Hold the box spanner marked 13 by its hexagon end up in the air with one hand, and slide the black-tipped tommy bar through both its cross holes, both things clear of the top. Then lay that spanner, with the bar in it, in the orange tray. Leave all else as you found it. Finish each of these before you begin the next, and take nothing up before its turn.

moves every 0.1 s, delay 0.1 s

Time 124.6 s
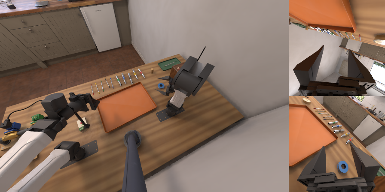C558 R520632351418532547519438576075 L420632320521544587403516515075

hold
R500500500501498498500
R500500500503496495496
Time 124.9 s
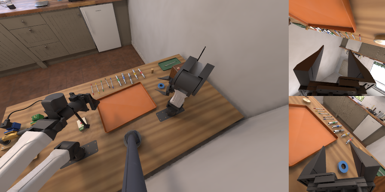C558 R520632351418532547518438576075 L420632320521544587403516515075

R499500500506492490500
R498500500508489486500 L500500500500500500497
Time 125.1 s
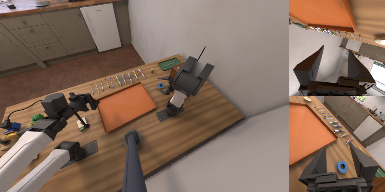C558 R520631351418536544510433573071 L420632320521544587403516516072

R498501500509487484500 L499500503498499500500
R498502500509487484495 L498500507496497500495
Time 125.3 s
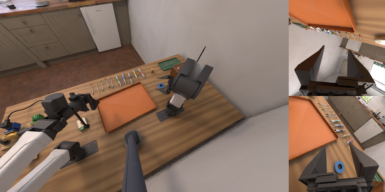C558 R520631352418540541501429571071 L420632320521545587402516515072

R497503500509486484500 L498500512493495500500
R497503501509486484497 L497500515491493500495
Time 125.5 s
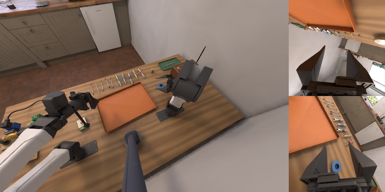C558 R519631352419545536488425565066 L420632323519548586402517512067

R497503503509486485500 L498501518489492500500
R496504504509485485496 L498503519488491500495
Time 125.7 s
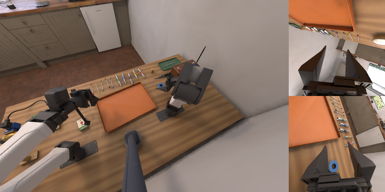C558 R518631352420550532476423559063 L420632326515553583402517506062

R495505506509485485500 L499504520488490500500
R495505507509485485496 L499504521488490500494
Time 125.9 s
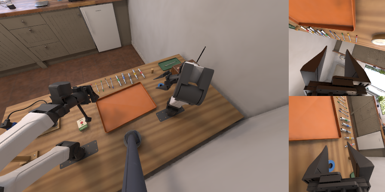C558 R517632353422555528463422551059 L419632330510559580402518499057

R494505510509485485500 L500504523488490500500
R492505512509484486494 L501505524489490501494
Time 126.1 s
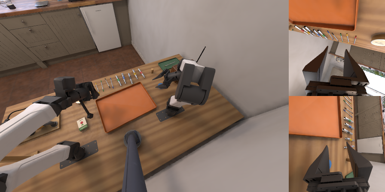C558 R516632355424561524452423542055 L419633334506565576402517492051

R488505516509484486500 L501506525489490501500
R484505519508484486494 L500506525489490501493
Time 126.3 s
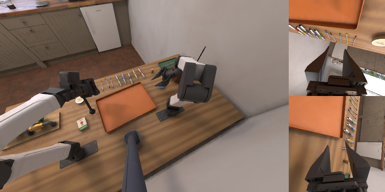C558 R513633358427565521442425532049 L420634339500570572402516485045

R479504521508485486500 L501507527489490501500
R474504523508484486493 L503508528489490501492
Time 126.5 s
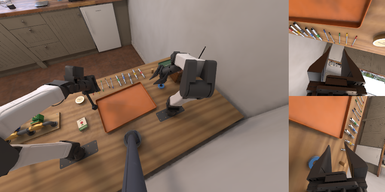C558 R510634362431570517433429522043 L420635344496574567403515478038

R467504524509484486500 L505510530489490501500
R462505525509485486500 L506511531489490501496
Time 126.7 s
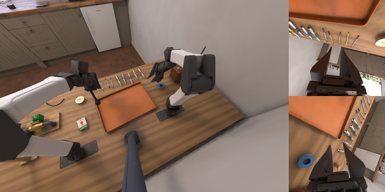C558 R504634367436575515425434510036 L421636350492578562405513471030

R457507523510486487500 L506514531489490502500
R453510521511486486500 L506517530489489502500
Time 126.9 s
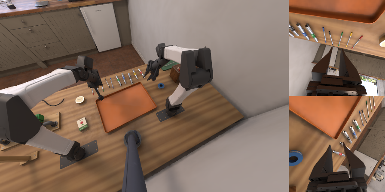C558 R495636371441579514420440499036 L422638356488582556407510465026

R452516518512487486500 L504521528489489502500
R453523516512487486497 L503525526490489502500
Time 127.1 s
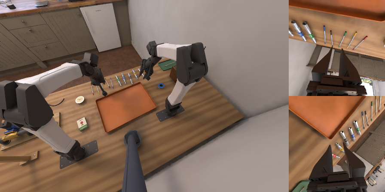C558 R486638375447583516415448488036 L423642362483586549409506458026

R461526512511489488497 L502525520491490502500
R471524508510490490500 L501521514493492501500
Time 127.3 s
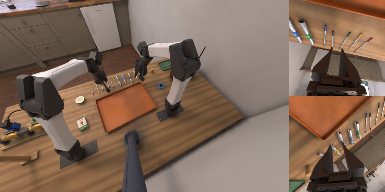C558 R478643377452586518413456478033 L423646366480588543412503452026

R482518504507494494500 L501514508495494501500
R491510502503497497500
